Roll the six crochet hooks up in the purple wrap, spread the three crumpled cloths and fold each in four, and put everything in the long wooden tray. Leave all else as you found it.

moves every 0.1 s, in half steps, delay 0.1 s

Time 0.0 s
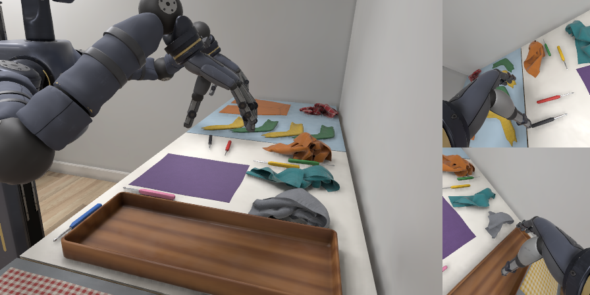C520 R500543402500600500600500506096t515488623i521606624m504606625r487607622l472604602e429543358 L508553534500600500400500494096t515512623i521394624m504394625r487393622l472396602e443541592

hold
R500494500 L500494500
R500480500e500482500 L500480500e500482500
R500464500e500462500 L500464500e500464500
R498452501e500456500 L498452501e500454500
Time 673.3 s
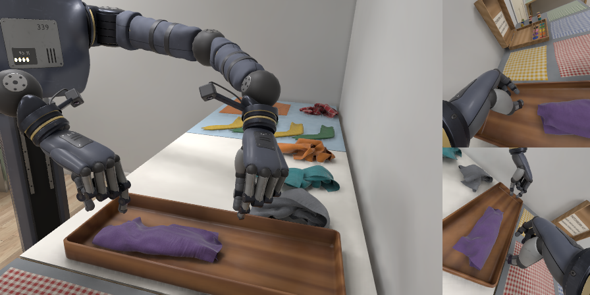C520 R454571370513599496595486472032t515514624i515579626m506544574r490540566l479539560e350505351 L510571370477597488480507598006t515468624i516438625m506456575r490460566l478461560e493512473

hold
R497498499
R499498498
hold
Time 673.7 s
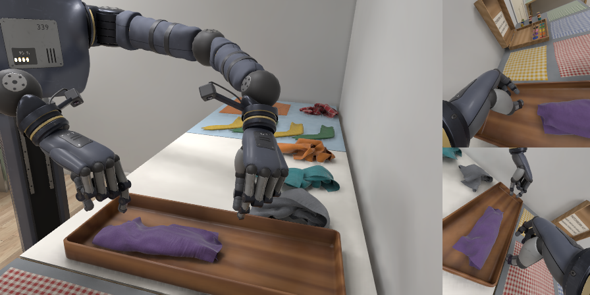C520 R453571369513599496595486472033t515514624i515580625m506544574r490540566l479539560e350505351 L510571370478597488480507598006t515468624i516438625m506456575r490460566l478461560e493512473

hold
hold
R515502520501500502500t500496500i500504500
R533502540502500505500
R538504547501500506500t500492500i500508500
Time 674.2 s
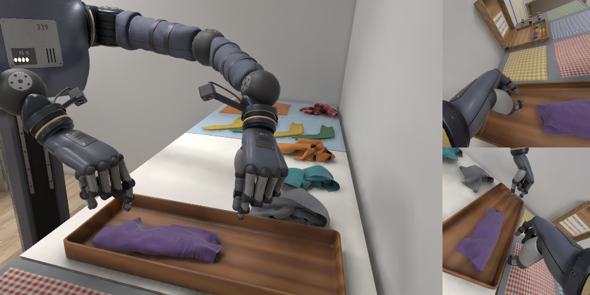C520 R458571375511599497595489472037t515511624i515583625m506544574r490540566l479539560e355506352 L510571369478597488480507598006t515468624i516438625m506456575r490460566l478461560e493512473

R537504545501498506500t500497500i500503500
R534504542502498505500t500491500i500508500e552498519
R532504538502500504500t500497500i500502500e550498520
R531508536502500504500t500490500i500510500e548500520
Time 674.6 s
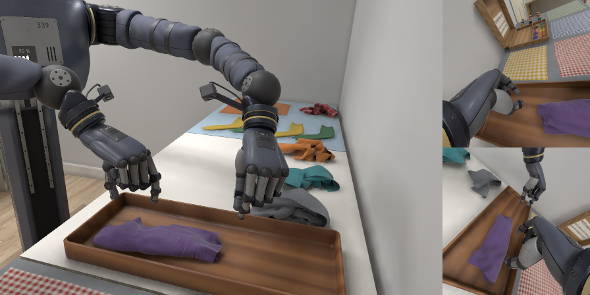C520 R464572383508600498596492473048t515504624i515590625m506544574r490540566l479539560e366505356 L510570369478597488480508598006t515468624i516438625m506456575r490460566l478461560e493511473

R529510535501498506500t500497500i500503500
R527508532t500492500i500508500
R525512533501498502500t500497500i500503500
R525514533502500504500t500494500i500506500
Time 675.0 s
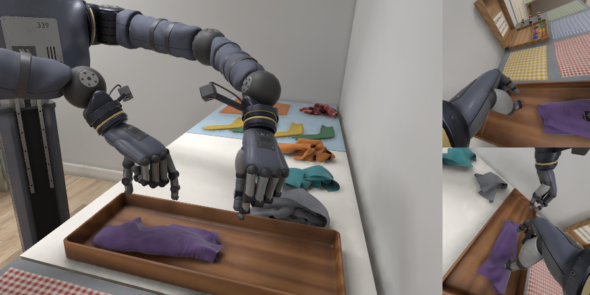C520 R470574390504600499596496474059t515497624i515597625m506544574r490540566l479539560e375507360 L510571370478597488480507598006t515468624i516438625m506456575r490460566l478461560e493511473

R526516530502500504500
R524520529501498502500t500496500i500504500
R520522526501498502500t500497500i500503500
R514524518502500504500t500497499i500503499
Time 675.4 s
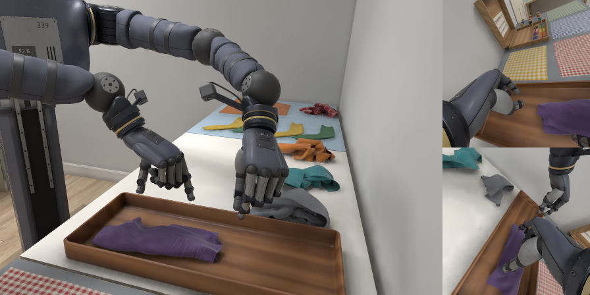C520 R475579396502600500597498475066t515492624i515602625m506544574r490540566l479539560e382510365 L510571370478597488480507598006t515468624i516438625m506456575r490460566l478461560e493511473

R509524511
R506526508501498502500e514510511
R503528503e508510508
R503530501e505516507
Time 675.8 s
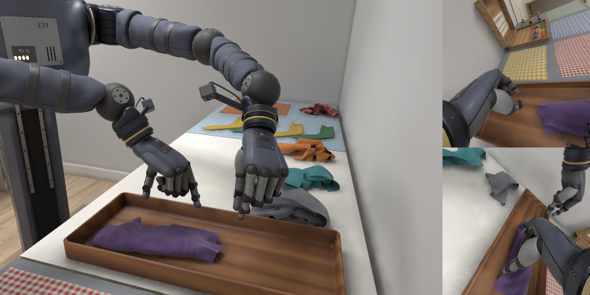C520 R477585398500600500597500475069t515490623i515604624m506544574r490540566l479539560e385513368 L510571370478597488480507598006t515468624i516438625m506456575r490460566l478461560e493512473

R501532502e502518505
R501534502
R500534500
R500522500
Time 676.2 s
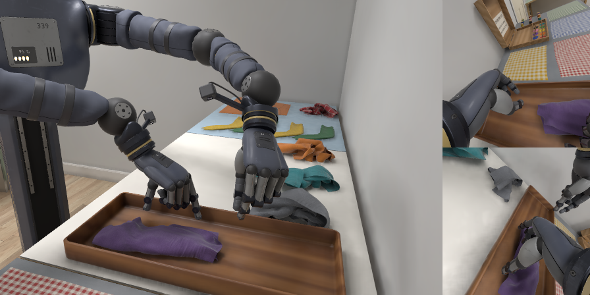C520 R477593398500600500597500475069t515490623i515604624m506544574r490540566l479539560e385517369 L510571370478597488480507598006t515468624i516438625m506456575r490460566l478461560e493512473

R498506501
hold
hold
hold
hold
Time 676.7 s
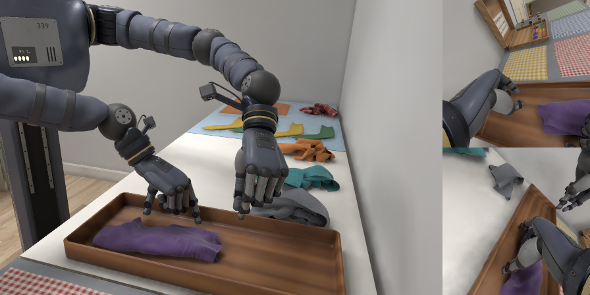C520 R477593398500600500597500475069t515490623i515604624m506544574r490540566l479539560e385518369 L510571370478597488480507598006t515468624i516438625m506456575r490460566l478461560e493512473

R502500499
hold
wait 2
R497500493
R496500486
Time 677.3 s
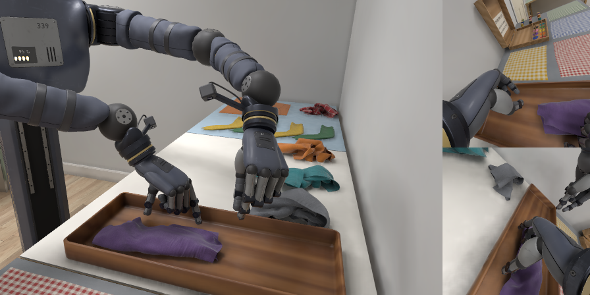C520 R477593398500600500597500475069t515490623i515604624m506544574r490540566l479539560e385518369 L510571370478597488480507598006t515468624i516438625m506456575r490460566l478461560e493512473

R495500483
R495500483
R495500485
R495500485
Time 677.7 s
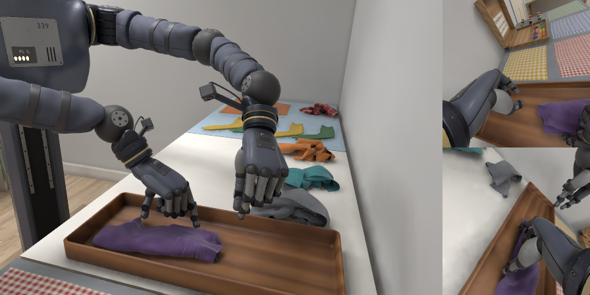C520 R476593395500600500597500475069t515490623i515604624m506544574r490540566l479539560e383518368 L510571370478597488480507598006t515468624i516438625m506456575r490460566l478461560e493512473

R495498485
R495498483
R495500483
R495500485
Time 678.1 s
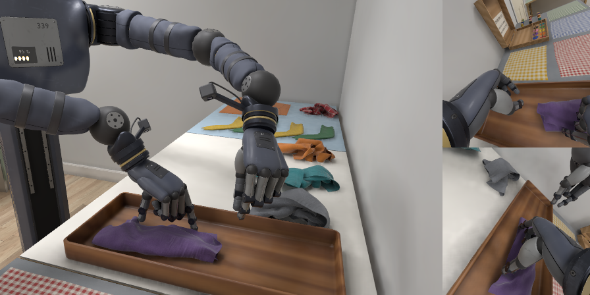C520 R475593391500600500597500475069t515490623i515604624m506544574r490540566l479539560e381517366 L510571370478597488480507598006t515468624i516438625m506456575r490460566l478461560e493512473

R495500485
R495502483
R495502483
R494502485i500499500e496492495
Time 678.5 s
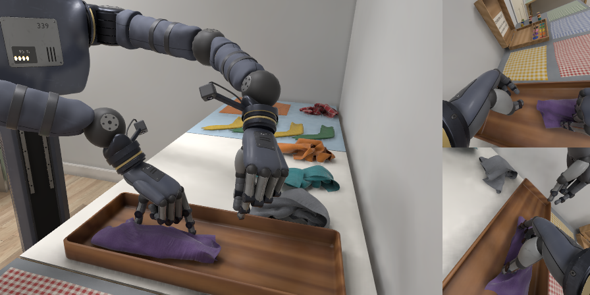C520 R474593387500600500597500475069t515490623i515605624m506544574r490540566l479539560e379517365 L510571370478597488480507598006t515468624i516438625m506456575r490460566l478461560e493512473

R496500491
R498500496
Ri500498501
hold
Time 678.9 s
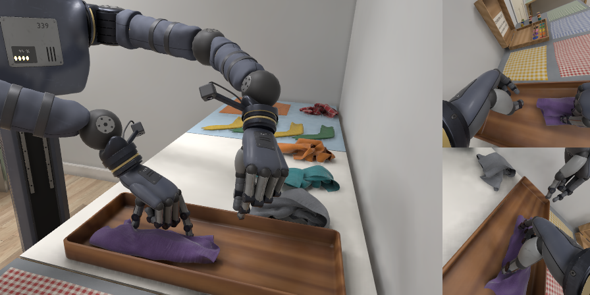C520 R474593386500600500597500475069t515490623i515604624m506544574r490540566l479539560e379516365 L510571370478597488480507598006t515468624i516438625m506456575r490460566l478461560e493512473

hold
hold
Ri500499500
hold
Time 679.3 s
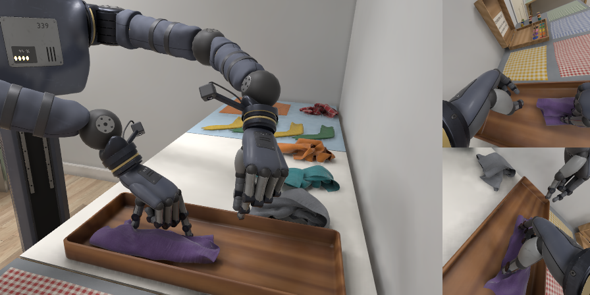C520 R474593386500600500597500475069t515490623i515603624m506544574r490540566l479539560e379516365 L510571370478597488480507598006t515468624i516438625m506456575r490460566l478461560e493512473

hold
Ri500499500
Ri500498500
Ri500497501
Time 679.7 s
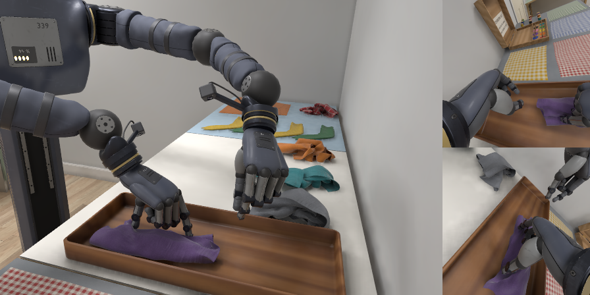C520 R474593386500600500597500475068t515490623i515603624m506544574r490540566l479539560e379516365 L510571370478597488480507598006t515468624i516438625m506456575r490460566l478461560e493512473

Ri500496501
Ri500495501
Ri500494501
R500494504i500494501
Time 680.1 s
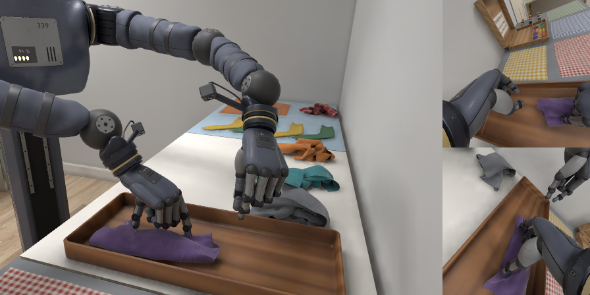C520 R474593386500600500597500475067t515490623i515599625m506544574r490540566l479539560e379516365 L510571370478597488480507598006t515468624i516438625m506456575r490460566l478461560e493512473

R501486506i500494502
R502478505i500499501
R502476504t500502501i500504500
R498474501t500500501i500508498
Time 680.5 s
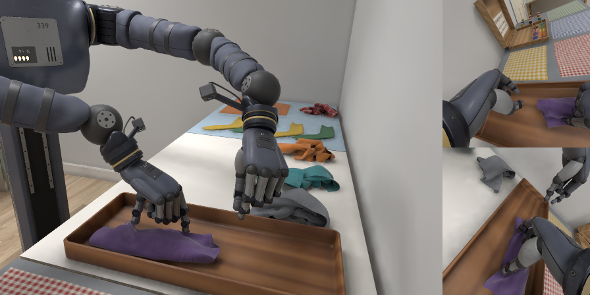C520 R474589387500600500597500475065t515490623i515596626m506544574r490540566l479539560e379514364 L510571370478597488480507598006t515468624i516438625m506456575r490460566l478461560e493512473

R497470497t500501501i500505499
R494464492i500502499
R489462490t500501500
R488464488
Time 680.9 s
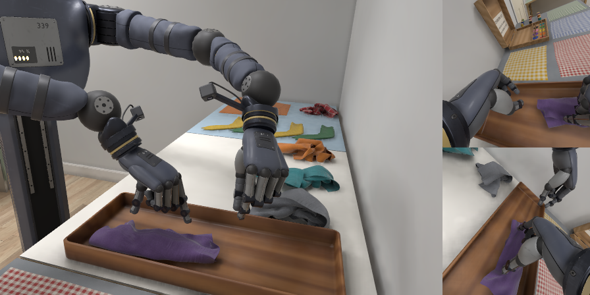C520 R473581386500600500597500475065t515491624i515599626m506544574r490540566l479539560e377510362 L510571370478597488480507598006t515468624i516438625m506456575r490460566l478461560e493512473

R486466484t500504500i500500499e484474488
R481472482498502496500t500504501e476476484
R478474479497502493500t500509502i500496501m500500498r500500498l500500498
R469476474499502492500t500505500i500502499m500500501r500500501l500499500
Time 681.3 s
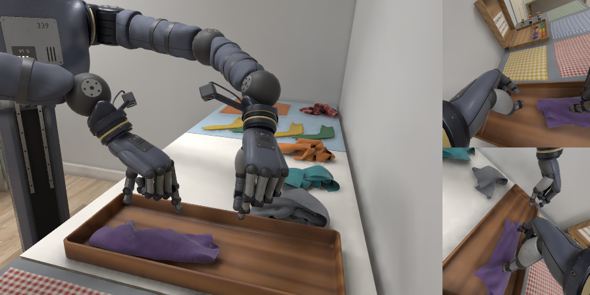C520 R470576382502600499597498474060t515495625i515595627m506544574r490540566l479539560e372505359 L510571370478597488480507598006t515468624i516438625m506456575r490460566l478461560e493512473

R464478468499502492500t500507499i500499498m500500501r500500501
R457480462496502491500t500506499i500497498m500500501
R453480457496502491500
R447482453499502492500t500505500i500492499l501501500e429492479
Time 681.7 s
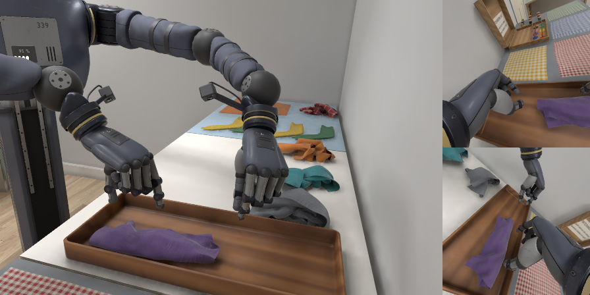C520 R462571375509600497596491473049t515503624i515591626m506544575r490540566l478538560e359504353 L510571370477597488480507598006t515468624i516438625m506456575r490460566l478461560e493512473

R447486453499502492500t500505500i500495500e431488482
R465492470t500501500i500498500e454492490
R487498490t500507500i500494500m500500499r500500499l500500499e486500497
Rt500502500i500498500m500500499r500500499l500499500
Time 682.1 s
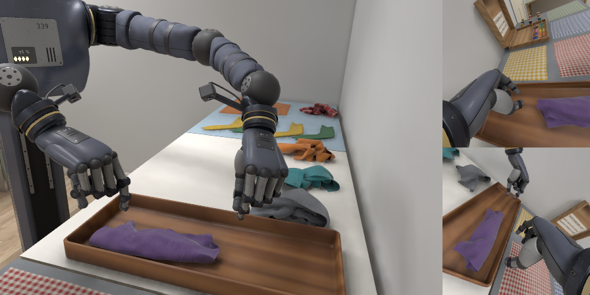C520 R453568367514599496595486472042t515508624i515585625m506544574r490540566l479539560e349503351 L510570369478597488480507598006t515468624i516438625m506456575r490460566l478461560e493512473

Rt500505500i500494500l500500499
Rt500499500i500502500m500500501l500500501
Rm500500501
Rt500498500r500500501 B500500503
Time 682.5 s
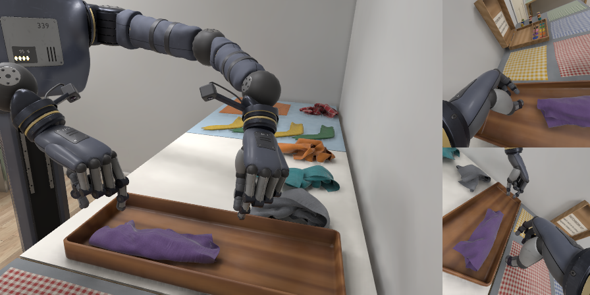C520 R453568367513599496595486472038t515510624i515583625m506544574r490540566l479539560e349503351 L510571370478597488480507598006t515468624i516438625m506456575r490460566l478461560e493512473

B500500512
B500500526
L504500505 B500500540
R503500503 B500500551
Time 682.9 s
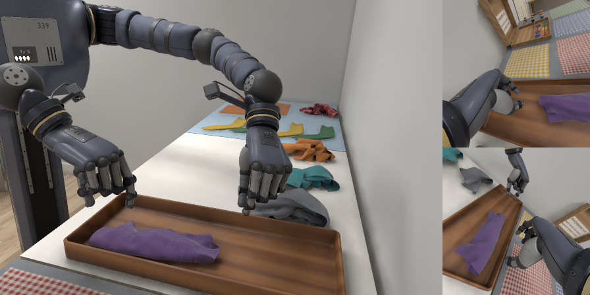C520 R459568371513599497596486477040t515509624i515584625m506544574r490540566l479539560e358503350 L516571377478597487475507597006t515468624i516438625m506456575r490460566l478461560e493512482

B500500561
L499500503 B500500568
R501498502 L499500503 B500500572
B500500572
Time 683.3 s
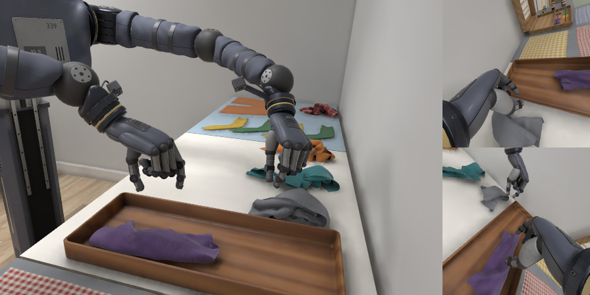C520 R479568391514599499599486496040t515509624i515584625m506544574r490540566l479539560e385503352 L533571408481597483457507590006t515468624i516438625m506456575r490460566l478461560e491512508

B500500571
R498500501 B500500567
B500500559
B500500549
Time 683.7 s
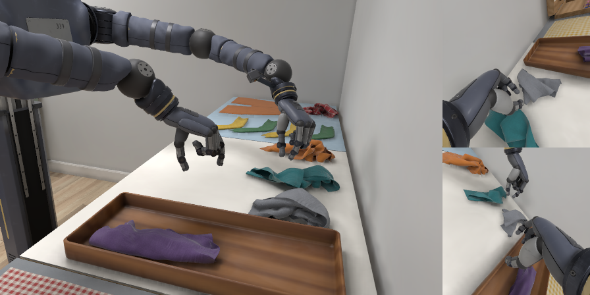C520 R497568421513599502597486519040t515509624i515584625m506544574r490540566l479539560e411503359 L546571449485597479437507578006t515468624i516438625m506456575r490460566l478461560e483512534

B500500538
R498500496 L498498496 B500500524
B500500510
R498500495 L499500494
